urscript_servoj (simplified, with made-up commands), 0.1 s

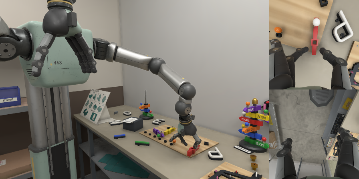R joints -37 142 61 119 -77 38 74, 444 -197 486, 0 0 -100, 0 100 0, 126, tips 0 -75 145, 23 74 147, 0 74 147, -23 74 147. L joints 68 41 -96 71 -77 -28 -61, 544 406 65, 0 36 -93, 100 -6 -2, 31, tips 0 25 145, 23 -96 135, 0 -24 147, -23 -102 129. Torso joints 936. Base. Camera 880 -448 485, -63 77 -13, 78 63 -4
right: servoj([-0.6479, 2.4736, 1.0629, 2.0742, -1.3388, 0.6608, 1.2992])
right: rq_move(0)
right: set_thumb([0.000, -0.075, 0.145])
right: set_index([0.023, 0.074, 0.147])
right: set_middle([0.000, 0.074, 0.147])
right: set_ring([-0.023, 0.074, 0.147])
left: servoj([1.1804, 0.7103, -1.6700, 1.2420, -1.3357, -0.4885, -1.0635])
left: rq_move(192)
left: set_thumb([0.000, 0.025, 0.145])
left: set_index([0.023, -0.096, 0.135])
left: set_middle([0.000, -0.024, 0.147])
left: set_ring([-0.023, -0.102, 0.129])
set_torso([0.936])
set_base([0.000, 0.000, 0.0000])

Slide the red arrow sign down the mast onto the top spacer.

left: servoj([1.1755, 0.7153, -1.6633, 1.2458, -1.3229, -0.4783, -1.0711])
left: rq_move(191)
left: set_thumb([0.000, 0.026, 0.145])
left: set_index([0.023, -0.101, 0.130])
left: set_ring([-0.023, -0.102, 0.130])
set_base([0.000, 0.000, -0.0003])
